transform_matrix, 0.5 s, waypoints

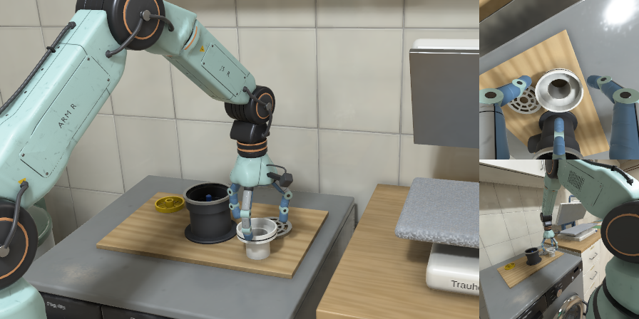R 529 -164 91, -1 0 -100, -59 81 1, 98, tips 0 -57 147, 49 28 147, -49 28 147. Base. Camera -528 -621 681, 85 39 -37, 39 -92 -7
matrix: -0.807 -0.591 -0.005 0.529 -0.591 0.807 0.005 -0.164 0.002 0.007 -1.000 0.091; gripper: 0.098; thumb: 0.000 -0.057 0.147; index: 0.049 0.028 0.147; middle: -0.049 0.028 0.147
base: 0.000 0.000 0.000

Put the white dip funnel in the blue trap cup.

matrix: -0.802 -0.597 -0.010 0.530 -0.597 0.802 0.004 -0.164 0.006 0.009 -1.000 0.079; gripper: 0.099; middle: -0.050 0.028 0.147
base: -0.001 0.000 0.000
